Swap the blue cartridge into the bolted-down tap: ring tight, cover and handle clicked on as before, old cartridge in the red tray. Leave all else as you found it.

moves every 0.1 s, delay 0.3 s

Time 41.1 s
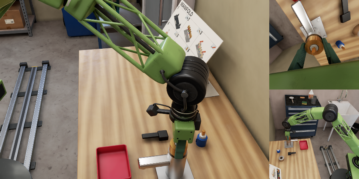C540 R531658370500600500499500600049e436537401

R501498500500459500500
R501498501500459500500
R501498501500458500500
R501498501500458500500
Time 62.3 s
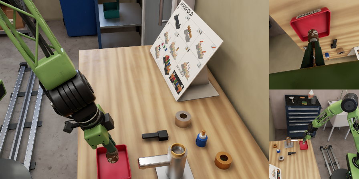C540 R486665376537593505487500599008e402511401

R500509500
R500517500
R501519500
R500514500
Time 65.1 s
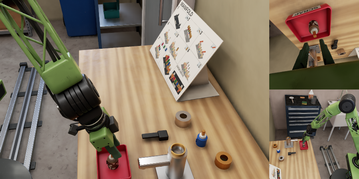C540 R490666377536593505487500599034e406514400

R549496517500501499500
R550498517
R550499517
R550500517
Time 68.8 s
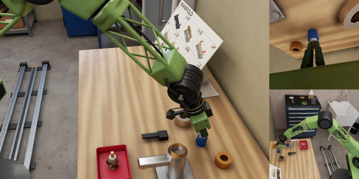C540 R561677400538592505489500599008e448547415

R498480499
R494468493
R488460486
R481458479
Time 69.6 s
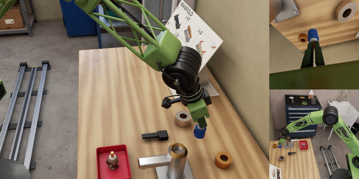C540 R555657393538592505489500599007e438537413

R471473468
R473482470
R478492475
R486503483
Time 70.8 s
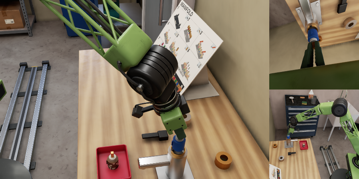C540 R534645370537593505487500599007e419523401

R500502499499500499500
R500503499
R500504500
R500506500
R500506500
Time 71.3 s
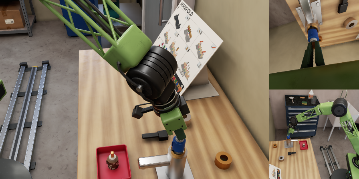C540 R534645370538592504487501599007e419523401

R500506500
R500506500
R500506500
R500506500
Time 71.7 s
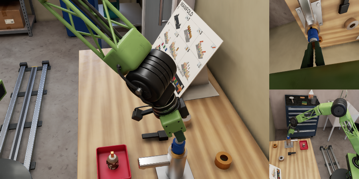C540 R534647370538592504487501599007e420524401

R500506500
R500506500
R500504500
R500504500
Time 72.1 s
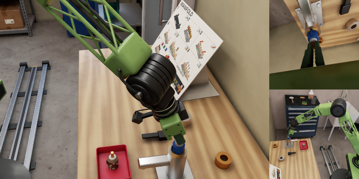C540 R534650370538592504487501599007e421525401

R500502500
R500502500
hold
hold
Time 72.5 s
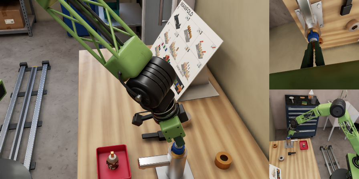C540 R534652370538592504487501599007e422525401

R500500500
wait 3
R500500500500500500540
R500500500500500500540
R500500500500500500540
R500500500500500500540
R500500500500500500533
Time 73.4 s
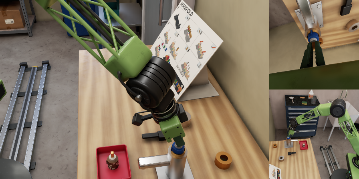C540 R534652370538592504487501599014e422525401

hold
hold
hold
R500497500
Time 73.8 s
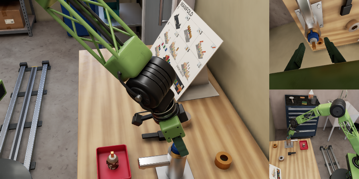C540 R534652370538592504487501599066e422525401

R501490500
R503483501499499501500
R510479503499497502500
R520485505498495503500
R530504507496490506500
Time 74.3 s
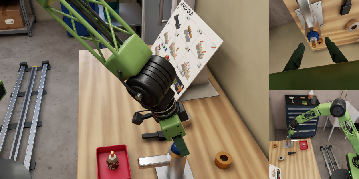C540 R534650370538592504487501599066e421525401

R537522509494486509500
R539531509493483510500
R537532510493481511500
R536533509494480511500
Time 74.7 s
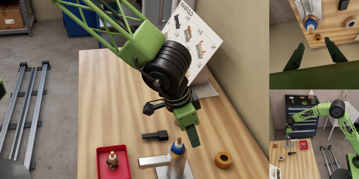C540 R542645372533594504478503598066e426528402

R535534509496481511500
R530532507497484510500
R525529506498487508500
R519524505498490505500
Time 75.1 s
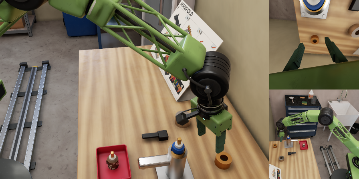C540 R558658376515599502451506587066e446549404

R514518503499493503500
R509513502500496502500
R505512501500498501500
R502508501
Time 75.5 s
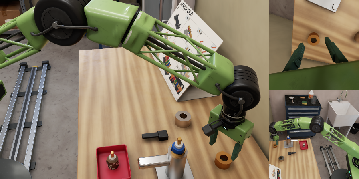C540 R569671379502600500434501575066e461570405

R501505501
R500503500500500500500
hold
hold
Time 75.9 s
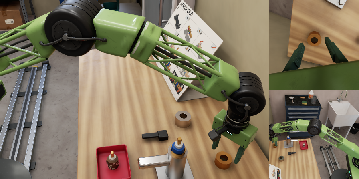C540 R572676379500600500431500572066e465576405

R500507500
R500515500
R500518500
R500515501
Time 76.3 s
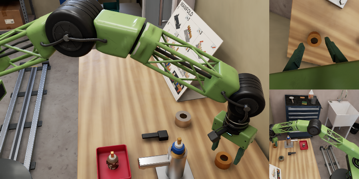C540 R572677379500600500431500572066e465577405

R500512501
R500510500
R500507500
R500505500
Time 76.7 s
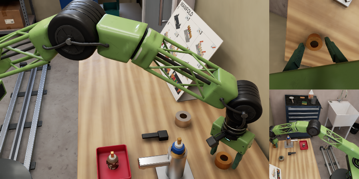C540 R572683379500600500431500572066e466579404

R500504500
hold
hold
R500500500500500500460
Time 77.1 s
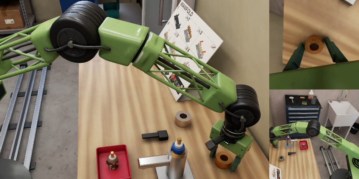C540 R572687379500600500431500572066e467581404

R500500500500500500460
R500500500500500500460
R500500500500500500460
R500500500500500500460
R500499500500500500490
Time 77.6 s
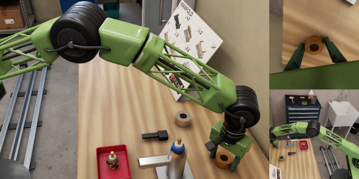C540 R572687379500600500431500572059e467581404

R500498500500500500490
R500490500500499500490
R500480500500496500500
R498467500500487500500
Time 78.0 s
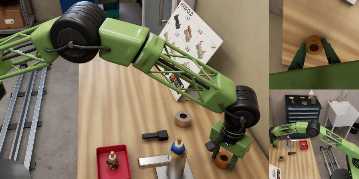C540 R572687379500600500431500572049e467581404

R496458499500478501500
R491453498500471501500
R488454497500467500500
R485458496500465500500
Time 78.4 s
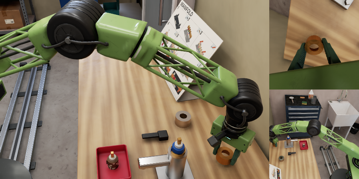C540 R572679379500600500424500566049e465577405

R481463495500464500500
R478468494500464500500
R475468494500464500500
R472472493500464501500
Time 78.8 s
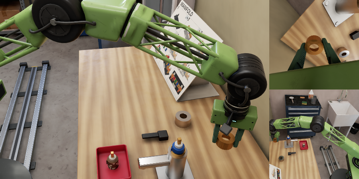C540 R567659378500600500403500523049e459565405

R469476493500464501500
R464480492500464500500
R460483490500465500500
R459489489500469500500
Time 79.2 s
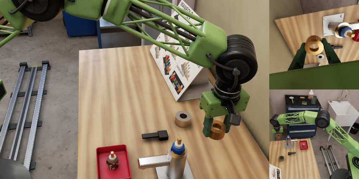C540 R556646376500600500405500470049e449551405

R462499491500475501500
R473512494500483501500
R486522496500491500500
R495524498500496500500
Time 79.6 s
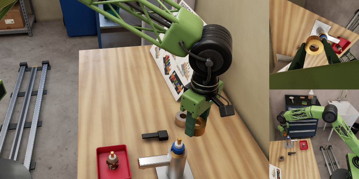C540 R539639372501600500432501427049e435536404

R499518500
R500513501
R501510500
R500505500
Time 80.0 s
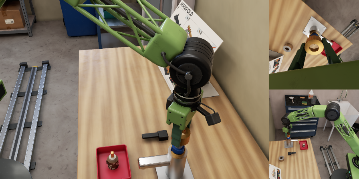C540 R532647370500600500446500416049e432534402

hold
R500500500
hold
hold
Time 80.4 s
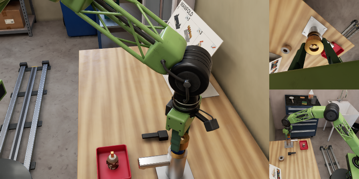C540 R532651370500600500446500416049e434535402

R500501500
R500503500
R500505500501500500500
R500505500
R500505500
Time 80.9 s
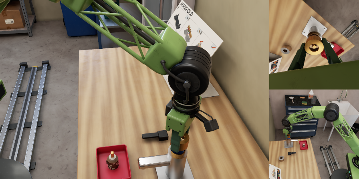C540 R532651370500600500446500416049e434535402

R500505500
R500506500
R500506500
R500505500
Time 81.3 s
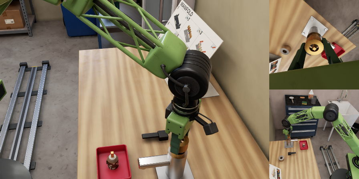C540 R532654370500600501446501416049e434536402

R500505500
R500505500
R500504500
R500503500
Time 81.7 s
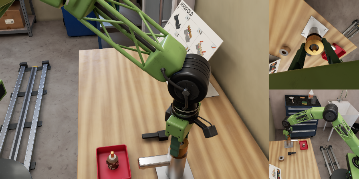C540 R532656370500600501446501416049e435537401

hold
R500503500
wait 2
R500503500500517500500
R500503500500535500500
R500503500500541500500
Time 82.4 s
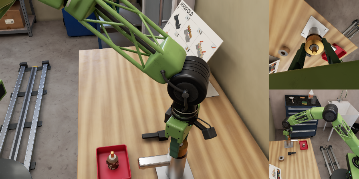C540 R531657370500600501446501416049e436538401

R500503500500541501500
R500503500500541501500
R500503500500542501500
R500503500500542501500
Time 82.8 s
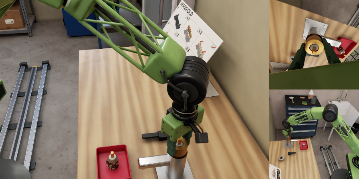C540 R531657370500600501417501444049e436538401

R500503500500541501500
R500503500500541501500
R500503500500541501500
R500503500501542501500
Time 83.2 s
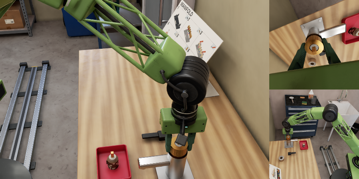C540 R531657370500600501400500502049e436538401

R500503500501542501500
R500503500501541501500
R500503500501541501500
R500503500501542501500
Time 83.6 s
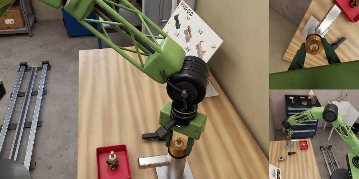C540 R531657370501600500419500559049e435537401

R500503500501542501500
R500503500501541501500
R500503500502541501500
R500503500502542501500
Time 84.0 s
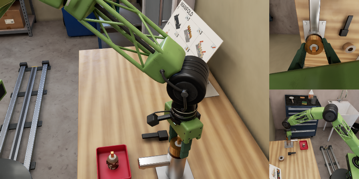C540 R531658370500600500468500595049e436537401

R500503500502542501500
R500503500502541500500
R500503500502541500500
R501503500502542500500
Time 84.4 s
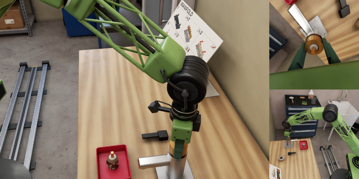C540 R531658370500600500529500596049e436538402

R501503500502542500500
R501503500502541500500
R501503500501541500500
R501503500501542499500
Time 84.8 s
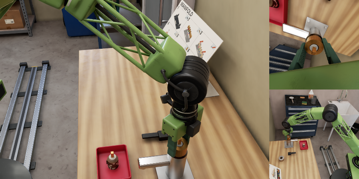C540 R531658370500600500579501562049e436538402

R501503500501542499500
R501503500501541500500
R501503500501541500500
R501503500501542499500
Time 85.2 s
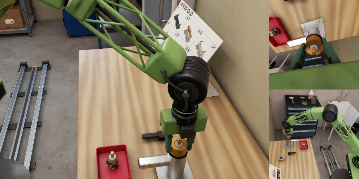C540 R531658370499600500600501505049e436538401

R501503500500542500500
R500503500500541500500
R501503500500541500500
R500503500500542500500
